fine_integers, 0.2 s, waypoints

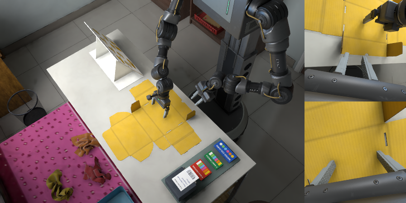R 514 22 17, 25 1 -97, 3 -100 0, 110. L 342 147 112, 46 -25 -85, -13 -97 21, 34. Base. Camera 962 822 1522, -25 -48 -84, -83 55 -7
51391,2214,1684,-31122,-461,-3994,10974,34207,14664,11167,28116,-1037,7051,3400,0,0,0

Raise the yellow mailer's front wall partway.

51278,2047,991,-31097,-409,-3827,11000,32607,16501,9771,27649,-1539,9002,3400,2,0,0
